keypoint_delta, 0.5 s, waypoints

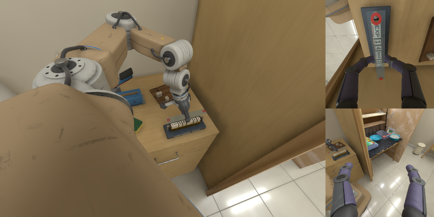R 375 146 -291, 39 44 81, 90 0 -44, 126, tips 0 -74 146, 0 74 147. L 102 479 362, 25 96 8, -29 -1 96, 20, tips 0 18 146, 0 -19 146. Base. Head 58 50. Camera 590, 0 76 65, 100 0 0

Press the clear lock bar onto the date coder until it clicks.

R500500500499500501500499501 L501516497504499484496499512t500480491i500530485 B500500499 E500500
